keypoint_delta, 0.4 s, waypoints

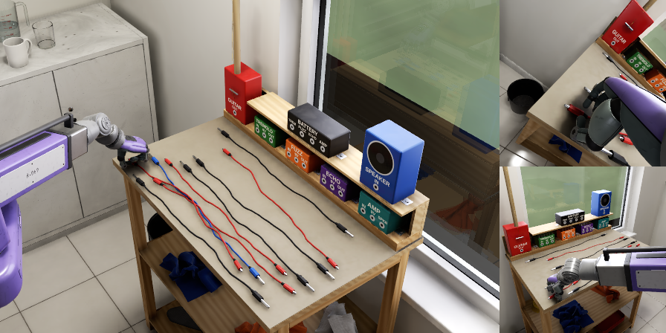R -363 1209 1600, -2 100 3, 80 0 60, 4, tips 18 31 104, 18 65 105, 6 36 85, -8 31 76, -18 32 67. Base. Camera 2053, 0 61 80, 100 0 0

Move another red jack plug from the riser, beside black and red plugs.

R516467502495500497503500502t500499501i499500500m500500502r500500501l500500504 B500500500
